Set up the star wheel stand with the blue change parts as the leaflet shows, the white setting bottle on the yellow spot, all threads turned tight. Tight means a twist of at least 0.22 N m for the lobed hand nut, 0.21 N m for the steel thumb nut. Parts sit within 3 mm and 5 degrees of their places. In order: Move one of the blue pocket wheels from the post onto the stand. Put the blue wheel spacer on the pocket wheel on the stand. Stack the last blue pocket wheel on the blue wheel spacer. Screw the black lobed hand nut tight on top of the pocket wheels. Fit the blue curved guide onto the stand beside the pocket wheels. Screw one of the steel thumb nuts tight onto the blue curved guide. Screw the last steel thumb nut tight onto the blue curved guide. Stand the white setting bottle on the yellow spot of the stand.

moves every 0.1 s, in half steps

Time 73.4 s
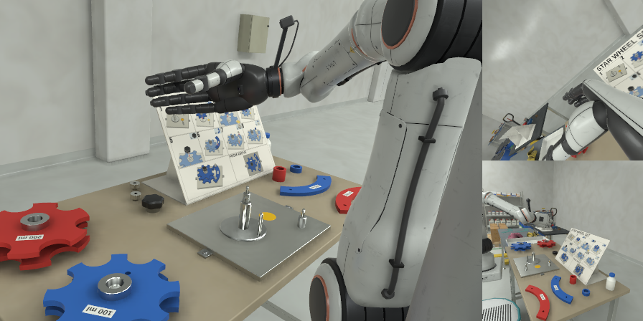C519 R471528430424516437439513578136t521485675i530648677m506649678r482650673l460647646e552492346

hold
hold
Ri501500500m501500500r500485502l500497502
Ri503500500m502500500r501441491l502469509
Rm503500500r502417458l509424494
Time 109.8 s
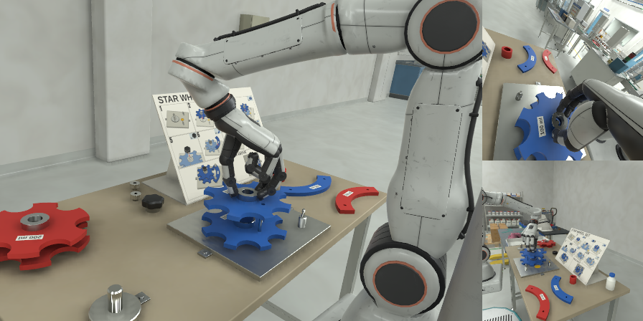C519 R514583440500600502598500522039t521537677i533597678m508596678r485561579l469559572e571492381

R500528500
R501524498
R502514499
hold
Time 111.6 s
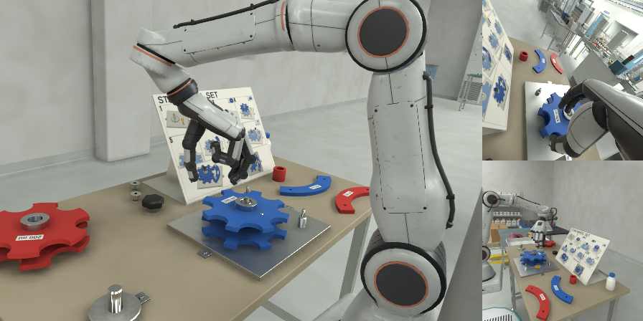C519 R491578447500600501597499523069t521521677i534612678m509612678r486557592l469556581e554495389

R397534536499498502500r500500503l501499503
R399540536499496502500l501500502
R402542533r500500501l501500502
R409544531
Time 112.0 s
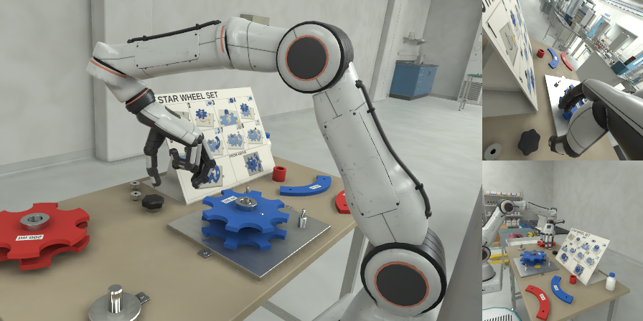C519 R469587455502600500597498524070t521521677i534612678m509612678r486557594l470556584e532506398

R422540528501498504500
R442532521
R463524515
R481514507
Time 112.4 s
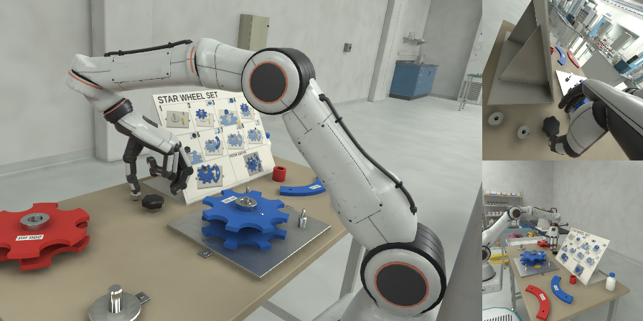C519 R458594459501600500597499524070t521521677i534612678m509612678r486557594l470556585e520517403

R493508504
R498502501
hold
R502498501
hold
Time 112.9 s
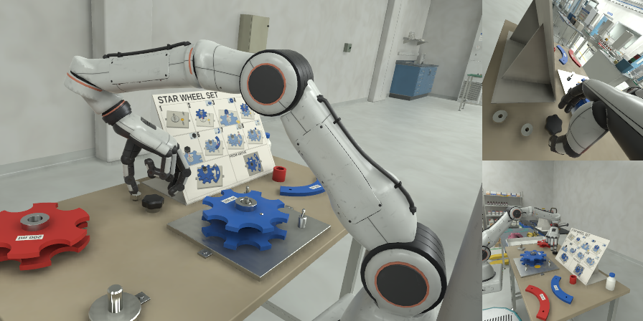C519 R457595459500600500597500525070t521521677i534612678m509612678r486557594l470556585e519517404

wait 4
R504498499
hold
hold
hold
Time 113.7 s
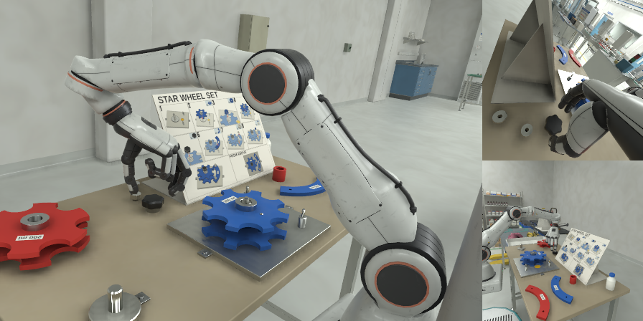C519 R457595459500600500597500525070t521521677i534612678m509612678r486557594l470556585e520517404

R502506499498500499500t500505500i500495500m500495500
R502514499
R502524501t500505500i500495500m500495500
R504526501t500504500i500495500m500496500
